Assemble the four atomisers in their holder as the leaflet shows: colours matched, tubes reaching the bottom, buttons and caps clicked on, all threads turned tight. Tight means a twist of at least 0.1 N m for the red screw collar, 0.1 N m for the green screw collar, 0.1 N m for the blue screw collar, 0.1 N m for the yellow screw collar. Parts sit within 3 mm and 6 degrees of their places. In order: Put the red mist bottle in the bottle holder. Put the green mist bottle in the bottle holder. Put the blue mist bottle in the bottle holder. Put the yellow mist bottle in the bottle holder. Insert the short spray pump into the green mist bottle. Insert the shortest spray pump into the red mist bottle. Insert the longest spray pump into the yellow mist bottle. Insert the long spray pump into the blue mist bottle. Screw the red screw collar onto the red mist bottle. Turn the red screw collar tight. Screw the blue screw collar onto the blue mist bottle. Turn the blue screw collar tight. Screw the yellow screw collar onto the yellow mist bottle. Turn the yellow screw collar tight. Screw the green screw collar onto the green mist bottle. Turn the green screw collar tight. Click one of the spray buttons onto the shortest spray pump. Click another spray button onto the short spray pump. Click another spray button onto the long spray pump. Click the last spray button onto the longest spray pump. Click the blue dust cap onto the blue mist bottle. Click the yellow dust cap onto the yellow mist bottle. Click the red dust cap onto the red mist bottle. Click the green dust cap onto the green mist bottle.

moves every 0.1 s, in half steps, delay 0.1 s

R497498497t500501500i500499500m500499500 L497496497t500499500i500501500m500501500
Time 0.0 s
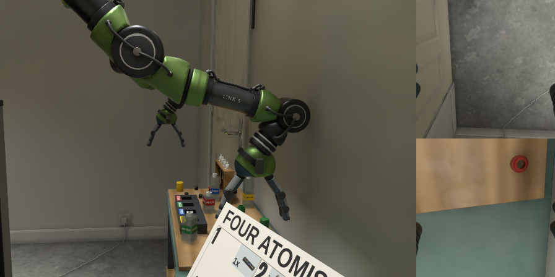C509 R527576462500600500599500511126t500425646i512574647m488574647e464490454 L455576676500600500401500489126t500575645i512426647m488426647e425488612

R502496501503494497500t500509500i500491500m500491500 L503496490501506498500t500491500i500509500m500509500
R509494505506486491500t500512500i500488500m500488500 L509494482500516494500t500488500i500512500m500512500
R516492511512476485500t500511499i500489499m500489499 L517492467497528489500t500489500i500511500m500511500
R522488512515468481500t500502500i500499500m500499500 L522486458498538485500t500498500i500501500m500501500
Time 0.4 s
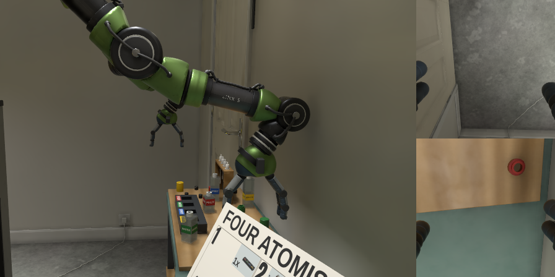C509 R529576462503600502599497516111t500435646i512563647m488563647e463490454 L456576674502600499400502494111t500565646i512436647m488437647e424491610

R521484514516464479500t500512501i500491501m500491501 L526482449496544484500t500488501i500509501m500509501
R519480513514462479500t500504501i500497501m500497501 L530480444497546487500t500498500i500502500m500502500
R513478514513460481500t500514501i500489501m500489501 L533478441497546487500t500488501i500510501m500510501
R511476513513458481500t500497499i500503499m500503499 L536478437497546489500t500502499i500500499m500500499
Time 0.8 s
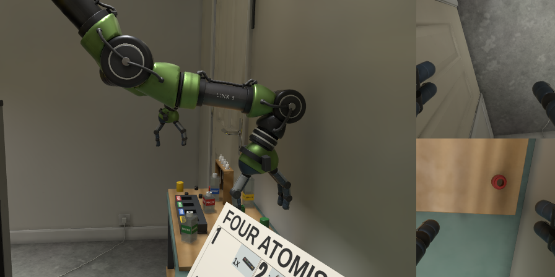C509 R533573465513598513592483535096t500444647i512557648m488557648e459495454 L461573666510599496403510520098t500558646i512442647m488442647e420500599

R503472513511456482500t500505500i500496500m500496500 L536474435495546488500t500494500i500504500m500504500
R499470512509456484500t500494499i500504499m500504499 L537472433496548491500t500505499i500497499m500497499
R494468509508456486500 L535470431496548491500
R488466507508456486500 L534468428498548493500
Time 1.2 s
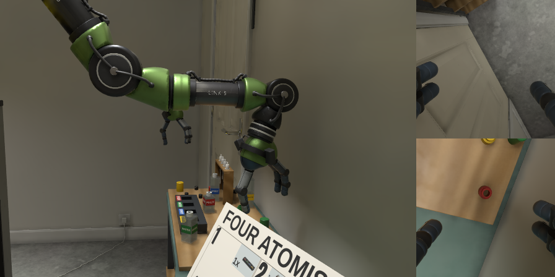C509 R534568468518596524578472556094t500445646i512556647m488556647e453499454 L468569655514599490413517546094t500556646i512444647m488444647e417505590

R484464506506456485500 L533466430498546493500
R481464503504454486500 L532466430500546494500
R477462502501454488500 L530464429500548494500
R475462499501454488500 L528464429501548496500
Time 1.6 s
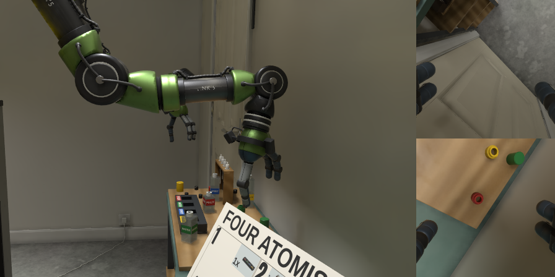C509 R532562469518593532557464574099t500442646i512558647m488558647e446503453 L474564643514598486430520568099t500559646i512443647m488443647e414509582

R469460498499454489500 L525462430501548496500
R466460495497454489500 L521460431501548496500
R462458494496454491500 L515458431503548497500
R459458491494454490500 L510458432503548497500
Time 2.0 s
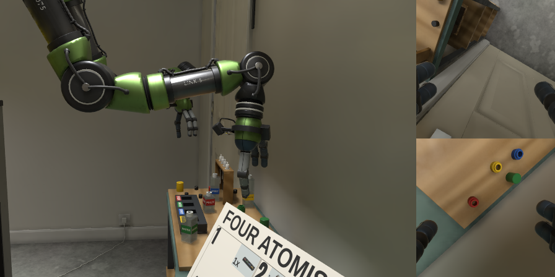C509 R527555469515592535532462587099t500442646i512558647m488558647e440507453 L479557631512598483453521586099t500559646i512443647m488443647e411511576

R456456488492454492500 L506456433505548497500
R452454485492454492500 L503456435507548498500
R451454482489456493500 L497454435506546500500
R448454478488456492500 L493452436508546500500
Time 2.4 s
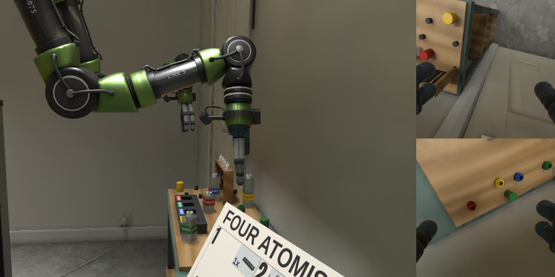C509 R520549468511593535508464593099t500442646i512558647m488558647e432510452 L480551621509598483476518595099t500559646i512443647m488443647e408514570

R445452475485456494500 L486452438508546500500
R441452472485456494500 L483450439510548501500
R438450471483456495500 L476450442510548501500
R437450466482456497500 L474448443510546501500
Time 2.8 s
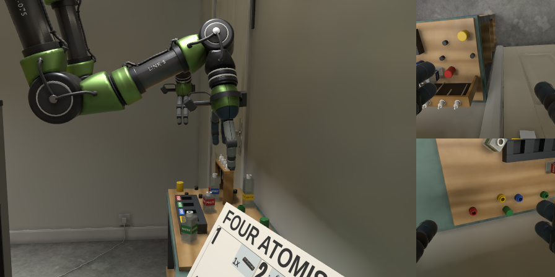C509 R510540463505596529479473594099t500442646i512558647m488558647e424513451 L478542609503599488507512599099t500559646i512443647m488443647e403515565

R433446463480458497500 L469446448513546499500
R432446461478458498500 L464446449513546499500
R429444458476460498500 L461448454515542500500
R425442455473460499500 L463452461512538501500
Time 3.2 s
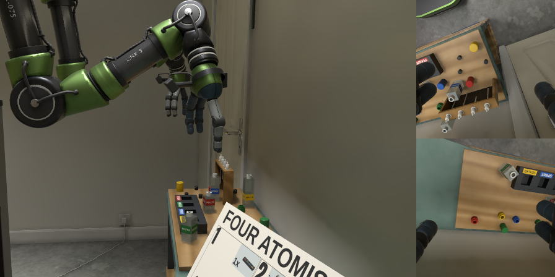C509 R500532457502598519457483589099t500442646i512558647m488558647e416515450 L474534601501600494531505595099t500559646i512443647m488443647e396516560

R428444453475464499500 L470464473510526501500
R435448457475468499500 L483480485
R453462468481478501500 L493492494502506501500
R474478482489488501500
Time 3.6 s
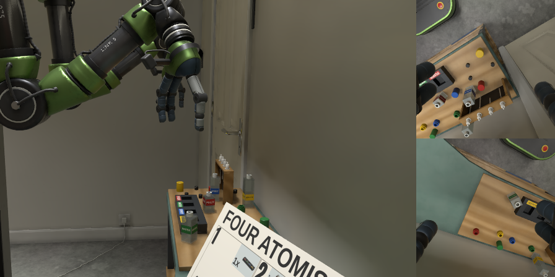C509 R487521448501600503437498578099t500442646i512558647m488558647e408516449 L469527596500600501548499588099t500559646i512443647m488443647e390517558

hold
hold
hold
hold
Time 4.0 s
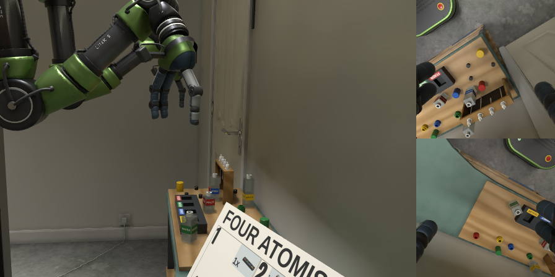C509 R485520447500600500434500575099t500442646i512558647m488558647e406517448 L469527596500600501548499588099t500559646i512443647m488443647e390517558

hold
hold
R496498501 L496498499
hold
R496498499 L496498499
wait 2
